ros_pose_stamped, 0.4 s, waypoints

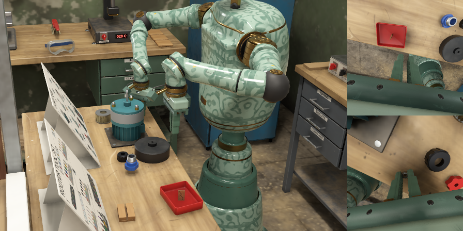R 368 -165 29, 0 0 -100, 72 -70 0, 12. L 393 385 241, 0 0 -100, 3 -100 0, 10. Base. Camera 822 1706 979, -27 -85 -45, -96 29 4
right_pose: {position: {x: 0.3682, y: -0.1651, z: 0.0288}, orientation: {x: 0.922, y: 0.388, z: 0.000, w: 0.000}}
right_gripper: {position: 0.0121}
left_pose: {position: {x: 0.3926, y: 0.3855, z: 0.2409}, orientation: {x: -1.000, y: -0.015, z: 0.002, w: 0.001}}
left_gripper: {position: 0.0095}
base: {forward: 0.0000, left: 0.0000, turn_left: 0.000}

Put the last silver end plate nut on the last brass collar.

right_pose: {position: {x: 0.3696, y: -0.1638, z: 0.0590}, orientation: {x: 0.829, y: 0.559, z: -0.001, w: 0.000}}
right_gripper: {position: 0.0000}
left_gripper: {position: 0.0098}
base: {forward: 0.0000, left: -0.0002, turn_left: 0.000}
